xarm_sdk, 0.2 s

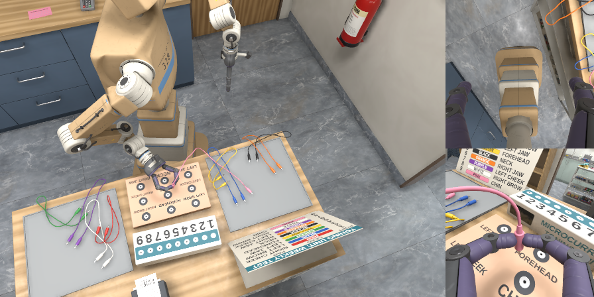R 134 -480 111, 71 -64 -30, -62 -77 16, 5, tips 0 -11 129, 0 10 131. L 346 -19 266, 0 0 -100, 0 -100 0, 126, tips 0 75 146, 0 -74 147. Base. Camera 293 -951 1310, 3 48 -88, 100 1 3
right.set_servo_cartesian([134.2, -479.5, 110.9, 151.8, -70.3, -12.1])
right.set_gripper_position(31)
right.move_thumb(0.0, -11.2, 129.3)
right.move_index(0.0, 9.9, 130.6)
left.set_servo_cartesian([346.1, -18.5, 265.8, -179.9, 0.1, 0.0])
left.set_gripper_position(850)
left.move_thumb(0.0, 74.6, 146.0)
left.move_index(0.0, -74.0, 146.6)
base.move(0.0, 0.0, 0.0)

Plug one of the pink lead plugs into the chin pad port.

right.set_servo_cartesian([108.3, -484.8, 90.1, 173.3, -75.9, -36.3])
right.set_gripper_position(0)
right.move_thumb(0.0, 2.0, 120.9)
right.move_index(0.0, -12.0, 115.1)
left.set_servo_cartesian([346.0, -18.3, 266.2, -180.0, 0.1, 0.0])
base.move(0.0, 0.1, 0.0)
